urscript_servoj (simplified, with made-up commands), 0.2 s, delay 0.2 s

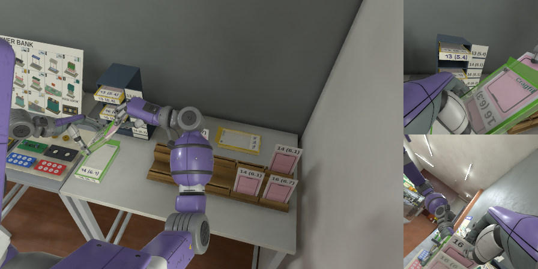R joints 63 13 -16 81 100 -78 -58, 525 21 269, 2 74 -67, 1 67 74, 0, tips 15 38 124, 23 53 126, 6 53 125, -10 42 56. L joints 87 62 -84 105 79 -24 55, 533 133 153, -1 -70 -72, -100 3 -3, 90, tips 15 8 124, 22 -97 126, 4 -97 126, -12 -97 122. Torso joints 486. Base. Camera -6 -326 857, 68 13 -72, 23 -97 5
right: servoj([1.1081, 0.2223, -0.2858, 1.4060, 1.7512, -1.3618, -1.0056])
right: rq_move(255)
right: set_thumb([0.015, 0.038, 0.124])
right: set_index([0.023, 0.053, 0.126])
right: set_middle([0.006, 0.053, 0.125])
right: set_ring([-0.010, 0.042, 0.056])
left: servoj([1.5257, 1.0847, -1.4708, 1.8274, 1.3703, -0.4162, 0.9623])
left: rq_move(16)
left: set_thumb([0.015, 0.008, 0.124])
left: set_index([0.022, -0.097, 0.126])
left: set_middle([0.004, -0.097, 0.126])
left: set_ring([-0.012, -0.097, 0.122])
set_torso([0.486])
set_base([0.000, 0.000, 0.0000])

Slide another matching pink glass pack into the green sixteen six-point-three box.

right: servoj([1.1041, 0.2187, -0.2889, 1.4066, 1.7462, -1.3564, -1.0092])
right: set_thumb([0.015, 0.041, 0.123])
right: set_index([0.023, 0.052, 0.125])
right: set_middle([0.006, 0.052, 0.124])
right: set_ring([-0.010, 0.043, 0.056])
left: servoj([1.5255, 1.0849, -1.4708, 1.8274, 1.3714, -0.4158, 0.9614])
left: rq_move(55)
left: set_thumb([0.013, -0.029, 0.126])
left: set_index([0.022, -0.078, 0.128])
left: set_middle([0.004, -0.085, 0.126])
left: set_ring([-0.012, -0.088, 0.123])
set_base([0.000, 0.000, -0.0004])
